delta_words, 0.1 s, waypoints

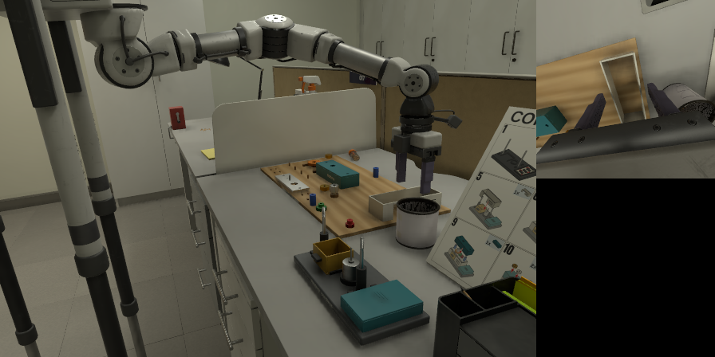R 308 305 800, 0 100 0, 30 0 -95, 74. Base. Camera 382, -2 32 95, 100 7 0

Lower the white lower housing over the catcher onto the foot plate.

R down 11 tipaway 0 B500500500
